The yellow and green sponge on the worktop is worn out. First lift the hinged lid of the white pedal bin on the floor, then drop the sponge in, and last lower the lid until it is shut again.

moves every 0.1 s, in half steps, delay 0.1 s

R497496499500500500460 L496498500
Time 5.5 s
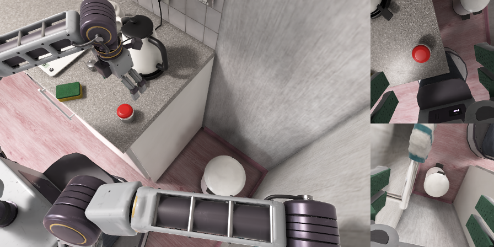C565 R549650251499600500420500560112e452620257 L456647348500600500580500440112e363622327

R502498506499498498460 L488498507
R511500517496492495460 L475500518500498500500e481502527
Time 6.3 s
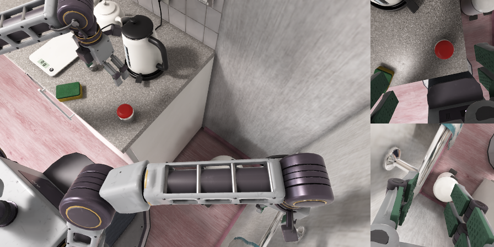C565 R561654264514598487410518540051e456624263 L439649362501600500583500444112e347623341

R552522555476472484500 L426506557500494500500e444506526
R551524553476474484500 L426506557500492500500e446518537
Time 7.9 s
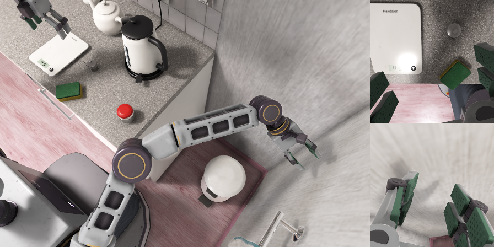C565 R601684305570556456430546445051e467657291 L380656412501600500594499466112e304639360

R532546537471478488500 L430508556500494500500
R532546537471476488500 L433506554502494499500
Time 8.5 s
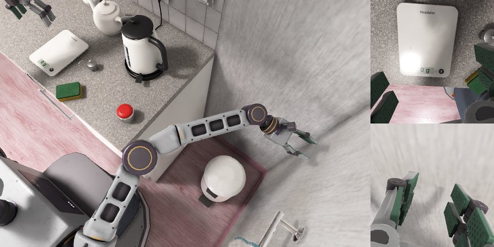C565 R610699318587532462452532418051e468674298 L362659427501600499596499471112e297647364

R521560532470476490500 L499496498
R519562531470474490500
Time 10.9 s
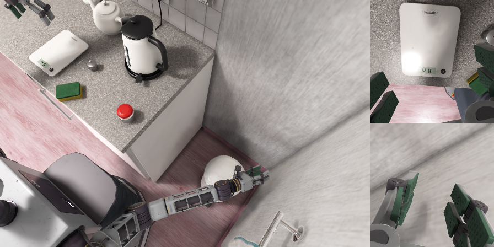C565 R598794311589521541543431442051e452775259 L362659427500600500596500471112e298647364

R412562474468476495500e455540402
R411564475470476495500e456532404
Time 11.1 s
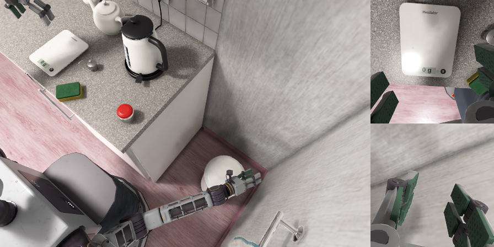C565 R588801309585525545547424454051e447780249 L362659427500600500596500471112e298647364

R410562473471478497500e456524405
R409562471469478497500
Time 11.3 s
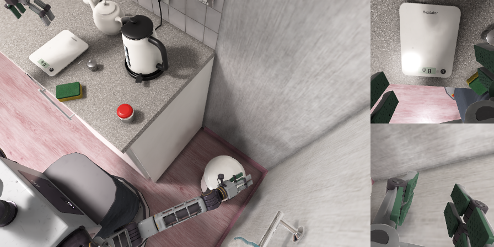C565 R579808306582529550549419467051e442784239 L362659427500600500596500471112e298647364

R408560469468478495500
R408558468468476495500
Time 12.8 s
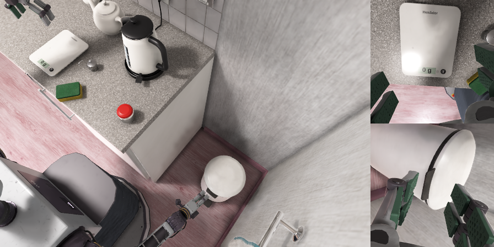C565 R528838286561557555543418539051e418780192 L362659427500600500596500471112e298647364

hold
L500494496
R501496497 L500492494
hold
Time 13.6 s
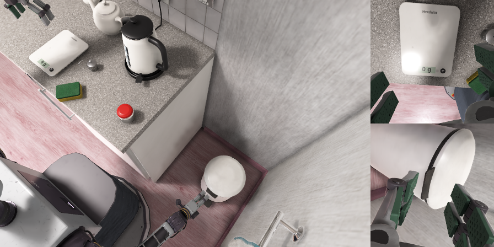C565 R528838285561557555543418538051e418780192 L362659427500600500596500471112e298647364

R534534515503500497500
R542534514505500496500
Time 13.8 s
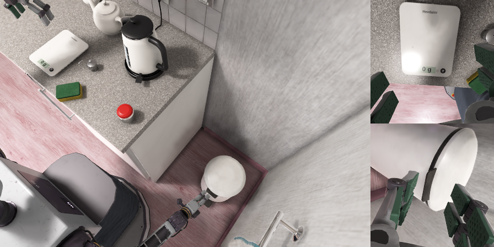C565 R530841287561557555543418538051e420781194 L361659427500600500596499471112e298647364

R544528515504500494500
R543518515504500494500
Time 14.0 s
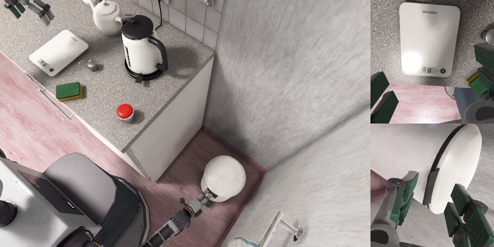C565 R534845288562555556541417537051e425782195 L362659427500600500596500471112e298647364

R531506518
R522492517503500497500
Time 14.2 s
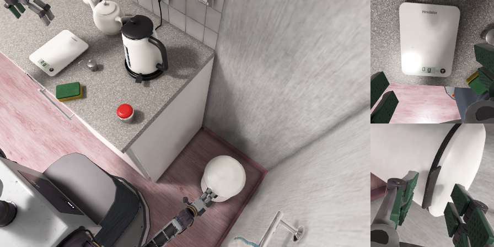C565 R539847290563553557539415536051e429783197 L362659427500600500596500471112e298647364

R509478512
R503468503
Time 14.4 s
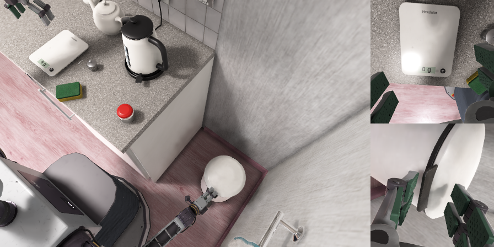C565 R541847292564552557538415535051e432783199 L362659427500600500596500471112e298647364

R501452504
R504438505
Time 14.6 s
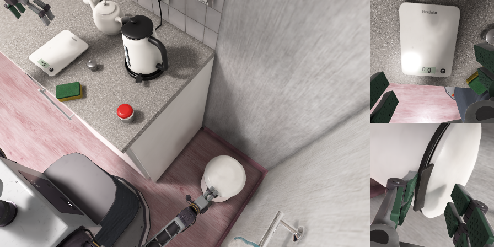C565 R541844293564552557538414535051e431783199 L362659427500600500596500471112e298647364

R508418510501502502500e498500501
R515404516e505502507
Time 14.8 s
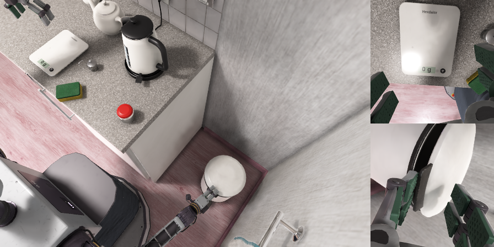C565 R542838293564552557538414535051e430783199 L362659427500600500596500471112e298647364

R520394524500500500500
R527394530498500501500
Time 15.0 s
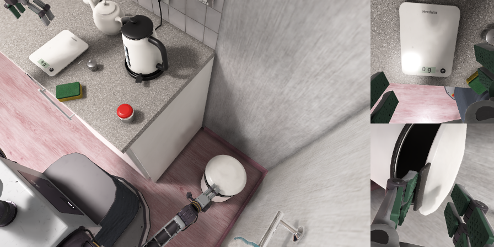C565 R543829295563553557539415535051e430783199 L361659427500600500596500471112e298647364

R534396538
R538400543
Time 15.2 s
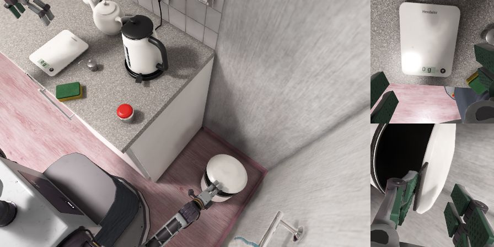C565 R545819298563553556539415536051e432784201 L362659427500600500596500471112e298647364

R543406550500500500500e559504552
R548412556e568500557
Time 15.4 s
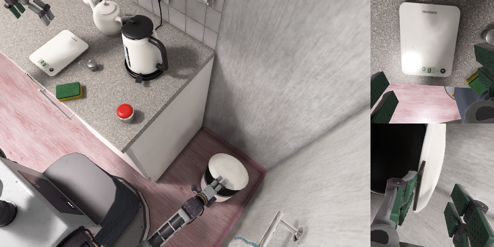C565 R549809302563554556540416536051e436785206 L362659427500600500596500471112e298647364

R554420560e573496566
R555428564499500503500e574490574
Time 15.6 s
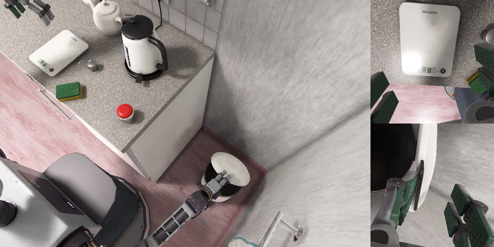C565 R554800308563554556540416537051e443785211 L362659427500600500596500471112e298647364

R559436569e576484578
R561444573e575478580
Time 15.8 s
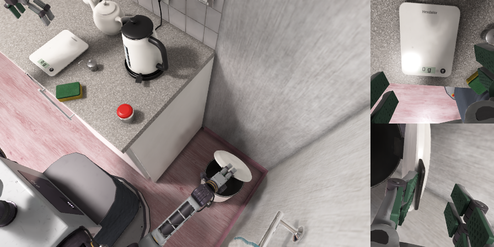C565 R560793315562555556541416537051e451784219 L362659427500600500596500471112e298647364

R560458571500502500500e567472577
R559466567
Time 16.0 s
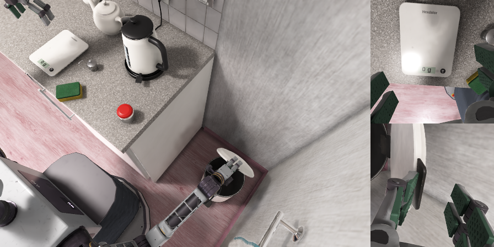C565 R566787323562555556541417537051e459782227 L362659427500600500596500471112e298647364

R548474556500500500500
R538484543
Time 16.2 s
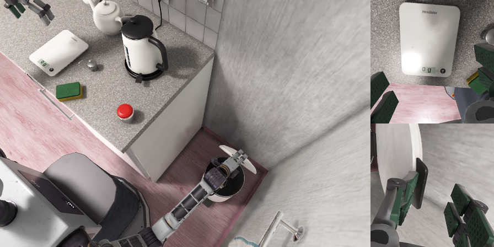C565 R573784330562556555542417537051e465778234 L362659427500600500596500471112e298647364

R526490528500500500500
R516494519
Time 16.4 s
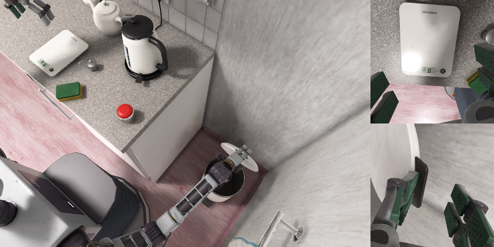C565 R577782335562556555542417537051e469776239 L362659427500600500596500471112e298647364

R508496510
hold
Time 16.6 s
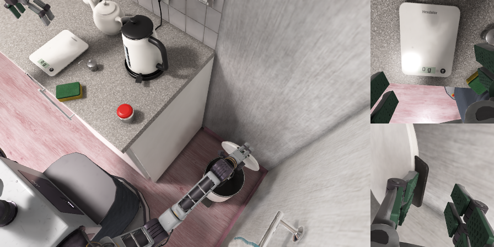C565 R579782338562556555542417538051e471774242 L362659427500600500596500471112e298647364

hold
R499498498
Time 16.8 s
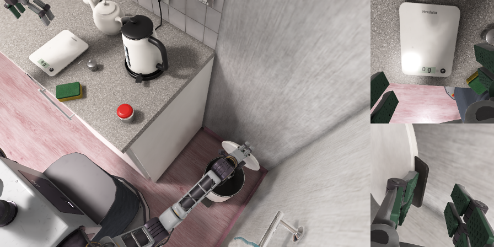C565 R579782338562556555542417537051e471774242 L362659427500600500596500471112e298647364

R497496499500500500540
R488486492497496503540
R477472485493490505540
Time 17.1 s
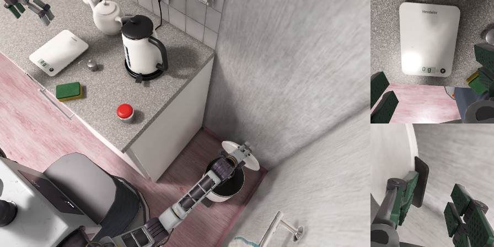C565 R579782338562556555542417537052e471774242 L362659427500600500596500471112e298647364

R463450482488482509500
R447436485486478514500
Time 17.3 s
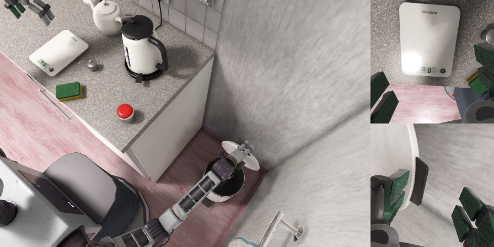C565 R577779337559558556542419540084e471774241 L362659427500600500596500471112e298647364

R432422490488474518500e532484494
R421422497488470520500
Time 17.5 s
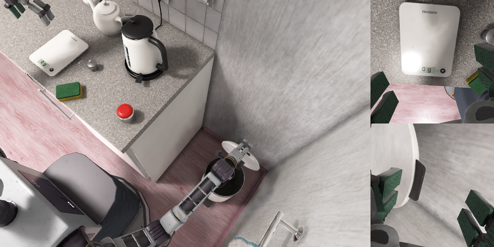C565 R572773336552563557542423547091e473773239 L362659427500600500596500471112e298647364

R415422503488468520500
R410424507491468521500
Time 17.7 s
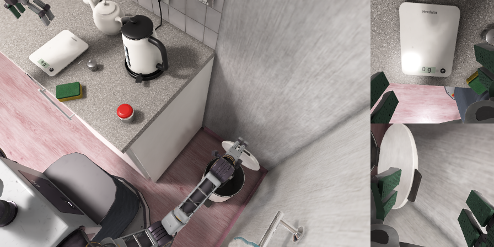C565 R564765335542569559542427555092e476772239 L362659427500600500596500471112e298647364

R409426508493470520500
R409428508493470520500
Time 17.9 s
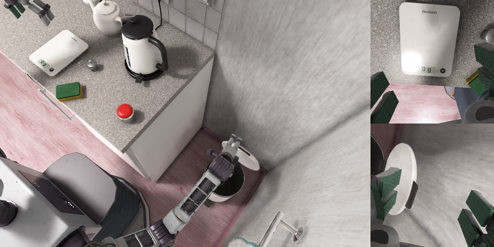C565 R555758336531573561540432561092e479770241 L362659427500600500596500471112e298647364

R407430511494470517500
R407430511494472517500
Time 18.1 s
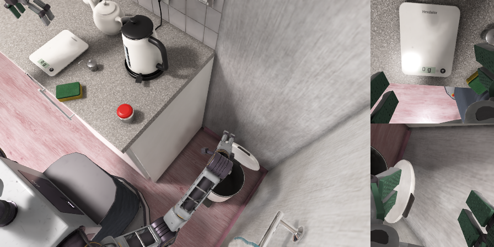C565 R546751337519576562538436567092e480768244 L362659427500600500596500471112e298647364

R406430511493472516500e526470528
R406426511492472512500e548458507
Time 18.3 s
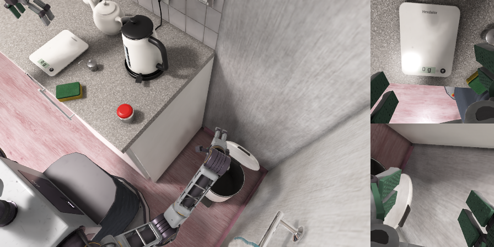C565 R536744338509578561535440572092e482766248 L362659427500600500596500471112e298647364

R411428509491474510500e562446493
R413426509490476506500e566436493
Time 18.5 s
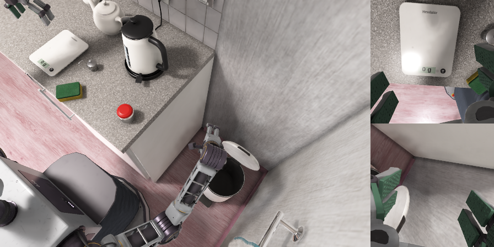C565 R527737340500580560530443576092e486762249 L362659427500600500596500471112e298647364

R413424509487476505500e568426499
R416424510486478501500e566414508
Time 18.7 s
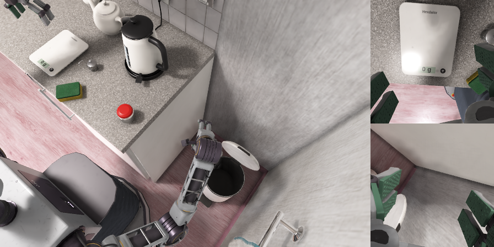C565 R518729341493582556525446581092e493756248 L362659427500600500596500471112e298647364

R423426507482482498500e551414525
R429430506481484497500e537416535
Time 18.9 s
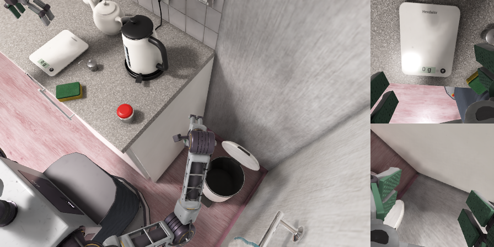C565 R509722343489585551518451585092e499747248 L362659427500600500596500471112e298647364

R436434508483486496500e536410531
R445440507483488494500e538402519
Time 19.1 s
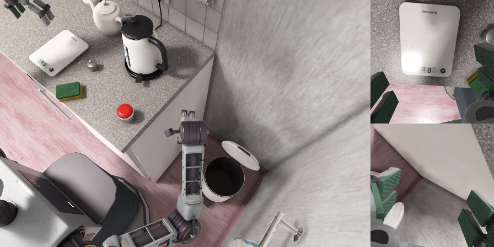C565 R501715343488589545513457589092e504738252 L362659427500600500596500471112e298647364

R448444505483490494500e534396515
R450448505483492494500e526396516
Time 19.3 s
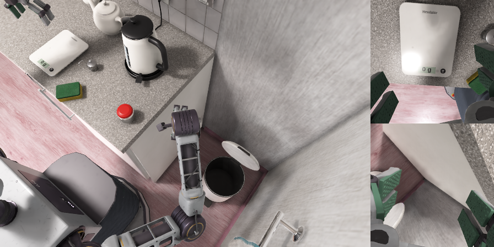C565 R495709345488592538508462592092e507729254 L362659427500600500596500471112e298647364

R453450506483492494500e516396519
R453452506482492492500e508398520
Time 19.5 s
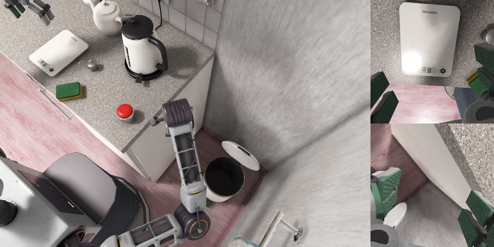C565 R490703345489594532504468595092e510718255 L362659427500600500596500471112e298647364

R453450506482494492500e502394521
R448454505482494492500e492396523
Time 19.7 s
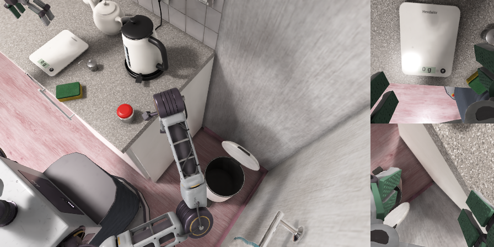C565 R485699346491596525500475597092e511707258 L362659427500600500596500471112e298647364

R446456506480494493500e483396528 Le506496500
R441454508480494493500e472394533
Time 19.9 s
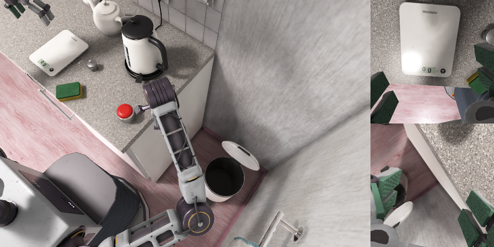C565 R480694347494598518498482598092e511696260 L361659427500600500596500471112e298648364

R432452512480494493500e461390537
R419458513478494494500e446394543
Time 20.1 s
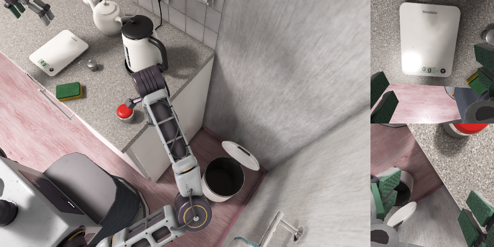C565 R474689348496599510495490599092e508684263 L362658427500600500596500471112e298646363

R408458517481494495500e435404547
R400464520484494498500e427418550
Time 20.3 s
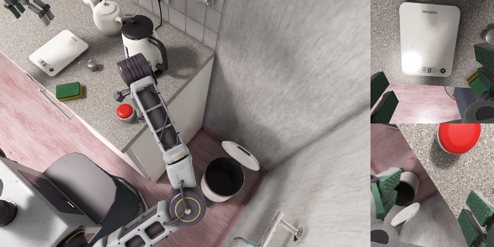C565 R465685350499600502493498600092e503673267 L361659427500600500596500471112e297646363

R394472520487492501500e427430544
R393480523493492505500e426432536
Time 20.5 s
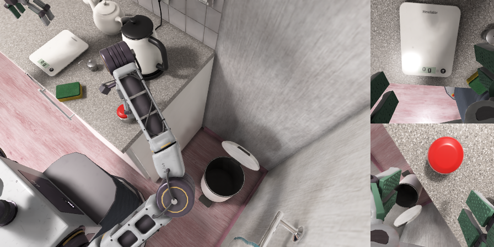C565 R455682352500600495490505599092e495664272 L361659427500600500596499471112e298647363

R393488523498492507500e429436526
R394494525502492510500e429442522
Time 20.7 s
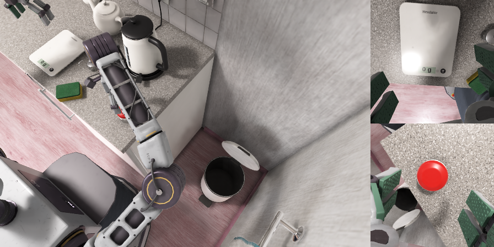C565 R444680355500600491487508599092e488657276 L361659427500600500596500471112e298646363

R393498527504492511500e434464528
R391502528506494510500e441488536
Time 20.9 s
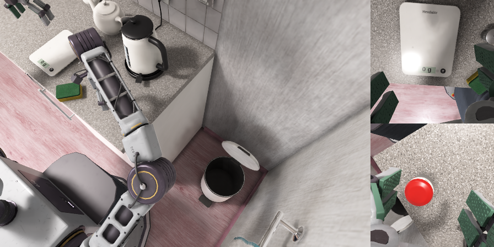C565 R432679358497600491484508598092e480650277 L361659427500600500596500471112e298646363

R391506528507494512500e446504543
R393508529506494510500e444510544
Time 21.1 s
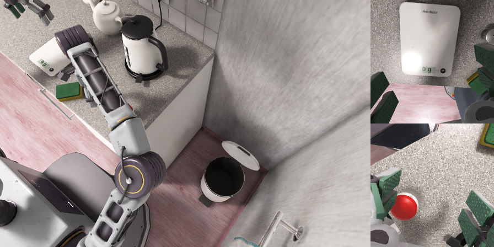C565 R421680361494600493482506598092e474648281 L361659427500600500596500471112e298646363

R394512531506496509500e438512544
R394514531507496508500e431512544
